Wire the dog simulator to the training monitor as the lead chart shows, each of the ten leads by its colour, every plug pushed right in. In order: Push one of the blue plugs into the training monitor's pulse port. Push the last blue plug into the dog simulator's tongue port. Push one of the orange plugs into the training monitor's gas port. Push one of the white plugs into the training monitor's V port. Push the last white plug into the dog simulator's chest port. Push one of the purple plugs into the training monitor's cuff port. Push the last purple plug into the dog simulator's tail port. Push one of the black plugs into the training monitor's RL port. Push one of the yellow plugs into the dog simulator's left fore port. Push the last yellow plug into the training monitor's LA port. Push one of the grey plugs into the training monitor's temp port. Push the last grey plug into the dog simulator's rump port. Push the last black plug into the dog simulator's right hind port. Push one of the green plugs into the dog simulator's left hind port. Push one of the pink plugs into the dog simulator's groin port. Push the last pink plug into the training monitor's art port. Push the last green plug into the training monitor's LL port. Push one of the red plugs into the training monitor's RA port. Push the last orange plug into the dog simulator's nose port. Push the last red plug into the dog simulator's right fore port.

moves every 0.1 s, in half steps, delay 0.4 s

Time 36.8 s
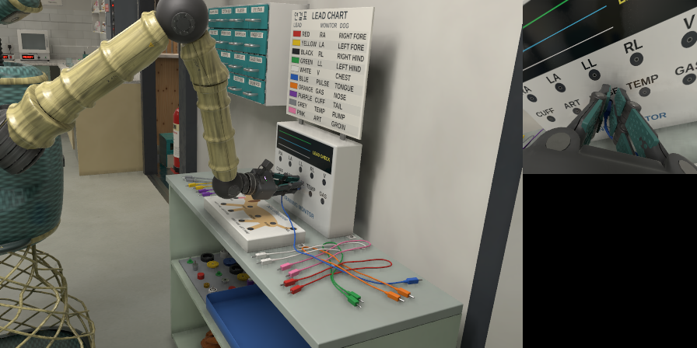C516 R529607600583515553534562429011e457488528

R502500502
hold
R498500498
R492500496
R486500494
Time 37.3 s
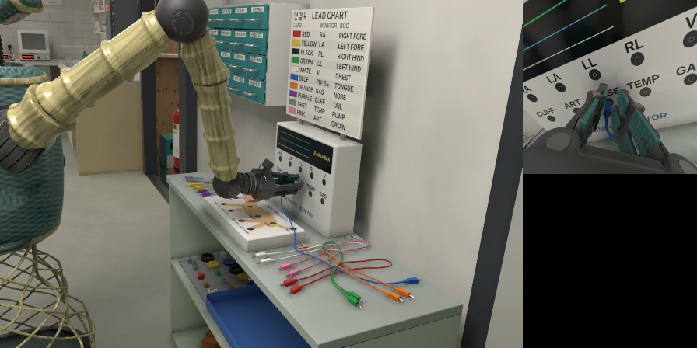C516 R530607601583515553534562429027e457488528

hold
R496498500
hold
hold
R482492492
